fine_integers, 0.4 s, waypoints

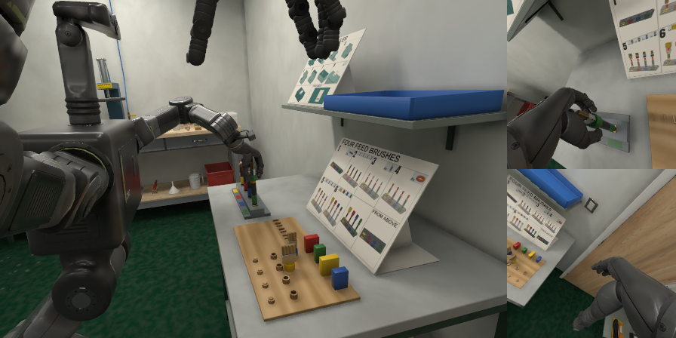R 324 -423 498, 1 0 -100, 100 -1 1, 96, tips 15 -12 123, 21 106 124, 4 106 125, -13 107 122, -28 104 102. L 444 261 150, 1 -2 -100, -81 -59 0, 33, tips 15 -22 124, 24 -71 125, 6 -71 125, -10 -40 66, -21 -39 60. Base. Camera 255 -701 462, 19 94 -28, 97 -22 -7
32405,-42321,49761,22268,22075,108,9600,1496,-1205,12306,2111,10566,12424,396,10634,12532,-1254,10669,12162,-2814,10436,10222,44448,26092,15032,27897,-14199,200,3349,1546,-2236,12433,2392,-7071,12532,638,-7099,12495,-966,-3985,6614,-2123,-3902,5969,0,0,0

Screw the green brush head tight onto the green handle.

32463,-42343,49747,22227,22216,-33,9600,1492,-1200,12307,2112,10562,12425,393,10631,12533,-1256,10666,12164,-2816,10434,10224,44462,26131,14987,31389,-1039,-8,3356,1559,-2231,12434,2392,-7076,12530,637,-7105,12491,-971,-3986,6626,-2074,-3940,5985,51,-16,-2
